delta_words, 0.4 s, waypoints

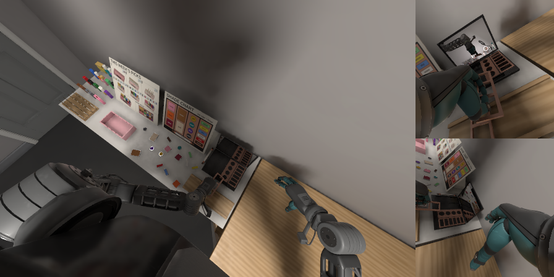R 316 633 -10, -1 100 1, -18 -1 98, 96, tips 15 -12 123, 21 106 124, 4 106 125, -13 107 122. L 20 848 27, 9 99 -4, -53 2 -85, 0, tips 18 -36 106, 20 -52 108, 6 -44 64, -10 -42 57. Base. Head 35 69. Camera 897, 0 93 36, 100 0 0

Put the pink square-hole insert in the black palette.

R right 1 tipaway 0t500500500i500500500r500500500 L down 10 away 100 tipnear 2 ccw 3 tipright 6t500494497i500506496m500499498r500500500 B500500500
